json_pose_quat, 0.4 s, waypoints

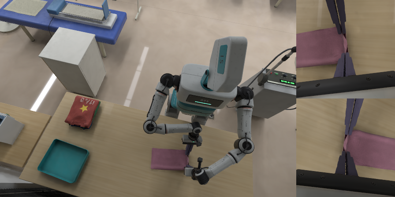R 396 5 818, 47 2 -88, 16 -99 6, 3. L 490 21 815, -28 -10 -96, -16 99 -6, 2. Base. Camera 664 -266 2100, -45 -7 -89, -20 98 2
{"right": {"position": [0.396, 0.005, 0.818], "rotation": [0.009, 0.966, 0.084, 0.245], "gripper": 0.003}, "left": {"position": [0.490, 0.021, 0.815], "rotation": [0.143, 0.074, -0.986, 0.042], "gripper": 0.002}, "base": [0.000, 0.000, 0.000]}

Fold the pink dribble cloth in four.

{"right": {"position": [0.396, 0.001, 0.836], "rotation": [0.010, 0.966, 0.084, 0.245], "gripper": 0.000}, "left": {"position": [0.490, 0.017, 0.834], "rotation": [0.143, 0.074, -0.986, 0.041], "gripper": 0.000}}
